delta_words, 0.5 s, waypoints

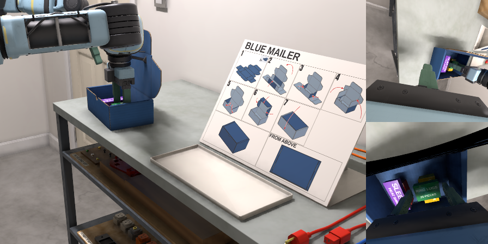R -184 436 1334, 0 100 0, 45 -1 -89, 75. L -290 353 1563, 37 86 -36, 41 -50 -77, 0. Base. Camera 486, 0 35 94, 100 0 0

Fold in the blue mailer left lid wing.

R left 7 up 67 near 32 tipaway 5 tipright 11 close 24 L open 1
